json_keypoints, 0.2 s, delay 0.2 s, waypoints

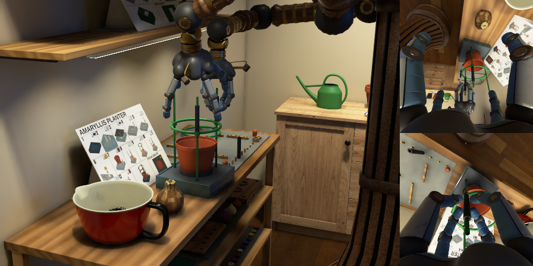R 508 235 296, 0 2 -100, 16 99 2, 29, tips 0 -24 179, 25 0 178, 0 24 179, -24 -1 179. L 404 561 399, 13 -37 -92, 46 85 -28, 195, tips 0 110 179, 110 0 179, 0 -110 179, -110 0 179. Base. Camera -415 1949 775, 48 -83 -29, -86 -50 0
{"right": {"points": [508.7, 232.6, 415.5, 504.3, 210.5, 295.1, 512.2, 259.1, 296.0], "thumb": [0.0, -24.3, 178.6], "index": [24.6, 0.0, 178.4], "middle": [0.2, 24.5, 178.6], "ring": [-24.1, -0.6, 178.8]}, "left": {"points": [388.3, 605.4, 508.9, 452.9, 651.7, 368.6, 354.7, 469.6, 428.7], "thumb": [0.0, 109.6, 178.8], "index": [109.9, -0.1, 179.3], "middle": [0.0, -109.5, 179.0], "ring": [-109.9, -0.1, 179.1]}, "base": [0.0, 0.0, 0.000]}

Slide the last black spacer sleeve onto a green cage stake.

{"right": {"points": [508.5, 233.3, 447.0, 503.9, 209.8, 326.5, 512.3, 261.2, 327.5], "thumb": [0.0, -25.6, 178.7], "index": [25.8, 0.0, 178.9], "middle": [0.2, 25.8, 179.2], "ring": [-25.7, -0.6, 179.4]}, "left": {"points": [388.4, 605.1, 509.4, 452.2, 651.9, 368.9, 355.0, 469.3, 429.1], "thumb": [0.0, 108.9, 179.3], "index": [109.8, -0.1, 179.4], "middle": [0.0, -109.5, 179.1], "ring": [-109.8, -0.1, 179.1]}, "base": [0.1, 0.1, -0.001]}
